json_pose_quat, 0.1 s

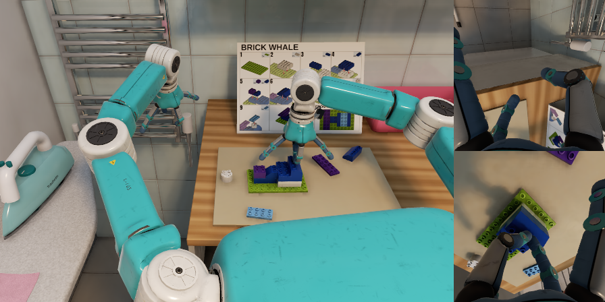R 492 -47 84, 0 1 -100, -99 12 0, 0, tips 0 -5 123, 92 0 112, 0 3 123, -92 0 112. L 680 280 140, 36 0 -93, 77 56 30, 46, tips 0 30 123, 96 0 108, 0 -30 123, -96 0 109. Base. Camera -261 229 667, 81 -10 -58, -13 -99 -1
{"right": {"position": [0.492, -0.047, 0.084], "rotation": [0.003, -0.664, 0.748, 0.002], "gripper": 0.000, "thumb": [0.000, -0.005, 0.123], "index": [0.092, 0.000, 0.112], "middle": [0.000, 0.003, 0.123], "ring": [-0.092, 0.000, 0.112]}, "left": {"position": [0.680, 0.280, 0.140], "rotation": [0.161, 0.461, 0.868, 0.088], "gripper": 0.046, "thumb": [0.000, 0.030, 0.123], "index": [0.096, 0.000, 0.108], "middle": [0.000, -0.030, 0.123], "ring": [-0.096, 0.000, 0.109]}, "base": [0.000, 0.000, 0.000]}

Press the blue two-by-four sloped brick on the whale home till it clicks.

{"right": {"position": [0.493, -0.049, 0.071], "rotation": [-0.003, -0.664, 0.748, 0.004], "thumb": [0.000, 0.005, 0.117], "index": [0.087, 0.000, 0.116], "middle": [0.000, -0.011, 0.114], "ring": [-0.087, 0.000, 0.116]}, "left": {"position": [0.681, 0.281, 0.139], "rotation": [0.160, 0.461, 0.869, 0.087], "index": [0.095, 0.000, 0.109], "ring": [-0.096, 0.000, 0.108]}}
